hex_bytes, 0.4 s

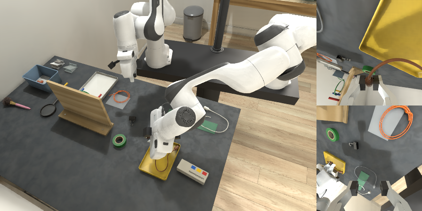R -169 681 740, 5 93 -36, 7 36 93, 40. L -91 782 466, -50 83 25, -2 27 -96, 13. Camera 850, -6 77 63, 100 7 0

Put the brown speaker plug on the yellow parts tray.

8018008008008008008008F388082478682B82CFFA
